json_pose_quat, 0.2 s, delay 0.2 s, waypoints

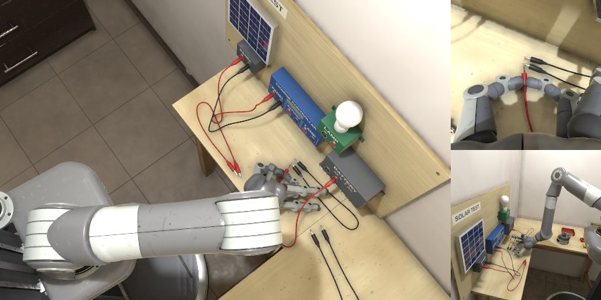R 606 -53 10, 75 20 -62, 37 -92 15, 4, tips 0 -17 158, 30 125 157, 0 10 161, -30 125 157. Base. Camera 272 -275 1388, 15 26 -95, 85 -52 0
{"arm": {"position": [0.606, -0.053, 0.010], "rotation": [0.016, -0.878, -0.204, -0.433], "gripper": 0.004, "thumb": [0.000, -0.017, 0.158], "index": [0.030, 0.125, 0.157], "middle": [0.000, 0.010, 0.161], "ring": [-0.030, 0.125, 0.157]}, "base": [0.000, 0.000, 0.000]}

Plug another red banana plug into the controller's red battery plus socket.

{"arm": {"position": [0.605, -0.052, 0.022], "rotation": [0.011, -0.876, -0.204, -0.436], "gripper": 0.000, "thumb": [0.000, 0.002, 0.146], "index": [0.030, 0.112, 0.167], "middle": [0.000, -0.018, 0.139], "ring": [-0.030, 0.113, 0.166]}}
